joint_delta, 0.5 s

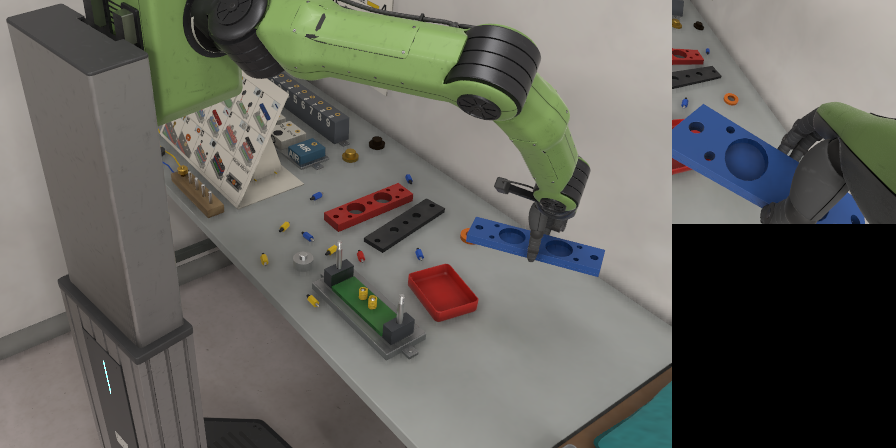R joints -52 105 91 15 88, 425 -463 280, -2 4 -100, 92 38 0, 52, tips 15 13 125, 24 80 125, 6 80 125, -10 43 56. Torso joints 919. Base. Camera -545 -959 1085, 56 57 -60, 72 -69 2

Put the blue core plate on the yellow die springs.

R503512533469522485t502529494i499486498m500486497r500499500 T502 B500500501
